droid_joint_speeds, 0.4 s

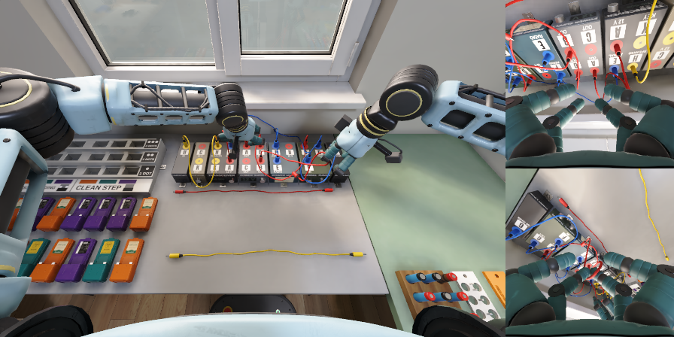R joints 97 66 -93 120 93 -77 -88, 448 -205 245, 17 20 -97, -79 62 -1, 32, tips 19 -24 109, 19 24 109, -19 7 130, -19 -7 130. L joints 101 21 -110 92 72 -60 -21, 576 26 197, 47 -9 -88, 17 98 -1, 32, tips 19 24 109, 19 -24 109, -19 -16 131, -19 16 131. Torso joints 723. Base. Head 0 53. Camera 128 -1 635, 60 0 -80, 0 -100 0

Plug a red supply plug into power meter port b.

[-0.22, 0.27, -0.13, 0.31, -0.29, 0.22, 0.05, 0.72, 0.000, 0.000, 0.000, 0.000, 0.000, 0.000, 0.000, 0.000, 0.000, 0.000, 0.000, 0.000, 0.00, 0.00, 0.00, 0.00, 0.00, 0.00, 0.00, 0.71, 0.000, 0.000, 0.000, 0.000, 0.000, 0.000, 0.000, 0.000, 0.000, 0.000, 0.000, 0.000, 0.000, 0.000, 0.000, 0.000, 0.00, 0.00]
